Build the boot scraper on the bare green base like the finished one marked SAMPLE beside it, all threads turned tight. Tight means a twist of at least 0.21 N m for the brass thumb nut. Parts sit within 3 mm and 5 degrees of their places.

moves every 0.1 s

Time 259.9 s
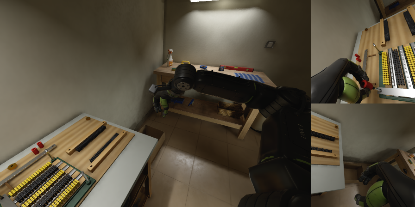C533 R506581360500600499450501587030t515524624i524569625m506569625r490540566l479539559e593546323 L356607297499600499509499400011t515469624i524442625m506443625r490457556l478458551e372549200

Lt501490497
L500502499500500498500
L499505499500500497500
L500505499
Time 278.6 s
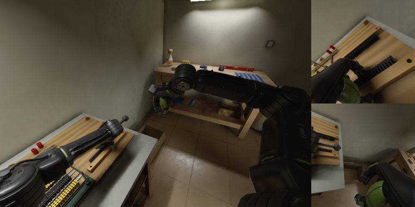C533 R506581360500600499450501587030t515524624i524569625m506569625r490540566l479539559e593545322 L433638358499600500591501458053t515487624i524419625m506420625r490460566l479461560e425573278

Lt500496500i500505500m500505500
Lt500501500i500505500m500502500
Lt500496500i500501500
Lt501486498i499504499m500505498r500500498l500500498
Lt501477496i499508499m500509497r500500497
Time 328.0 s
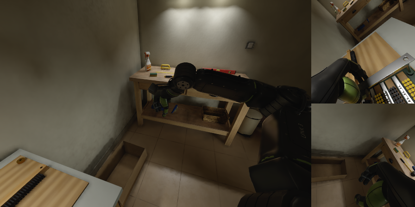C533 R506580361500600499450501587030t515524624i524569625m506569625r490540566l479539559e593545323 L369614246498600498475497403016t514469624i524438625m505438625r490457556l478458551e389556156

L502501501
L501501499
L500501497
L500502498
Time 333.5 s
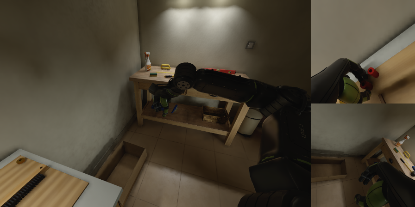C533 R506580360500600499450501587030t515524624i524569625m506569625r490540566l479539559e593545323 L303635264500600500595500470023t515473624i524435625m506435625r490460566l479461560e372565198

Lt500497500i500505500m500505500
Lt500497500i500505500m500505500
Lt500497500i500505500m500505500
Lt500496500i500505500m500505500
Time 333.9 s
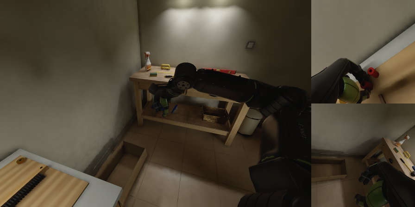C533 R506580360500600499450501587030t515524624i524569625m506569625r490540566l479539559e593545323 L303635264500600500595500470015t515470624i524441626m506440626r490460566l479461560e372565198

Lt500501500i500505500m500503500
Li500506500m500500499
Lt500496499i499502499m500503499
Lt501488497i499502498m500505497r500500498l500499498
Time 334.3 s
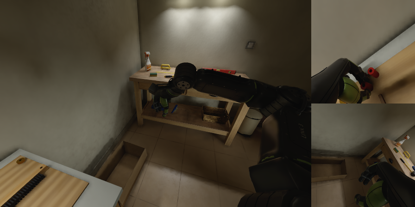C533 R506580360500600499450501587030t515524624i524569625m506569625r490540566l479539559e593545323 L303635264500600500595500470013t515471624i524444626m506442625r490460566l479461560e372565198

Lt502486497i499502498m500506498r500500497l501500497
L502491499500499500500t501490498m499504499l501500497
L504476499500498500500t501490498i499505499m499505498r500500497l501499497
L514466497500493500500r500500497l501500497
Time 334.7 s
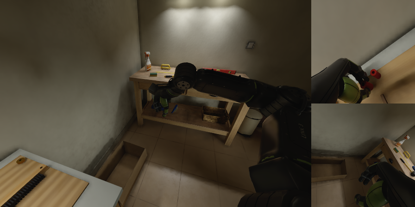C533 R507580360500600499450501587030t515524624i524569625m506569625r490540566l479539559e593545323 L305629263500600500596500473011t515469624i524442626m506442626r490460562l479460556e373563197

L529463492500484500500m500506497l500500498
L541463489500477500500t501489497i498506498r500500497l500500498
L545466488499475500500t501488496m500506497l500500498
L545468488499474499500t501486496i498507497m500507497r500499497l500499498
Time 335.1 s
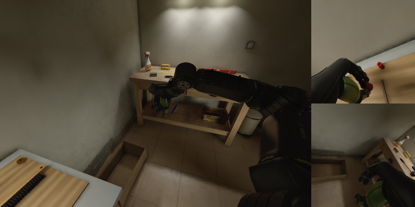C533 R506580360500600499450501587030t515524624i524569625m506569625r490540566l479539559e593545323 L322614259500600500600500506011t515469624i524443626m506443625r491460559l479460553e373559189

L546468488499473499500l500499498
L543475488499475499500
L538488489499478499500r499499499l500499499e498495504
L527497492499484499500
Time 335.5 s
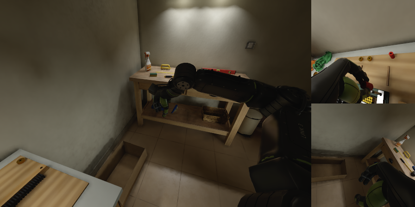C533 R506580360500600499450501587030t515524624i524569625m506569625r490540566l479539559e593546323 L338606254500600500592500540011t515469624i523443625m507443625r490459557l478459551e373557188

L512499497
L504500499r500498499
hold
hold
L500503500498500500500
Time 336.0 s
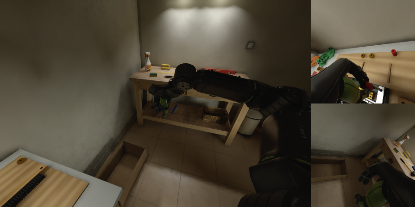C533 R506581360500600499450501587030t515524624i524569625m506569625r490540566l479539559e593546323 L340606254500600499590500543011t515469624i523443625m507443625r490457556l478459551e373557189

L499506501497500500500
L499506500
L500504499499500500500
L501503499
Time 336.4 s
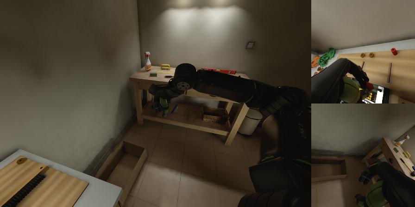C533 R506581360500600499450501587030t515524624i524569625m506569625r490540566l479539559e593546323 L340609254501600496590501543011t515469624i523443625m507443625r490457556l478459551e373558191

L501503499
L501503499
L501503500
L501502500
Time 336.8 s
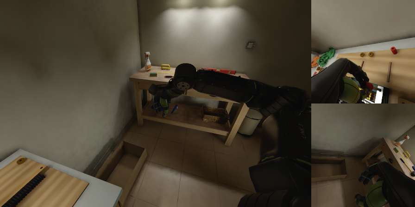C533 R506581360500600499450501587030t515524624i524569625m506569625r490540566l479539559e593546323 L340611254501600496590501543011t515469624i523443625m507443625r490457556l478459551e373558191

hold
hold
hold
L501510499
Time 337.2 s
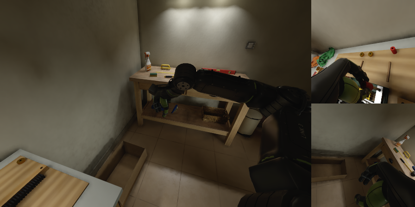C533 R506581360500600499450501587030t515524624i524569625m506569625r490540566l479539559e593546323 L340612254501600496590501543011t515469624i523443625m507443625r490457556l478459551e373558191

L501521499500501500500
L501526500
L501525500500501500500
L501521500
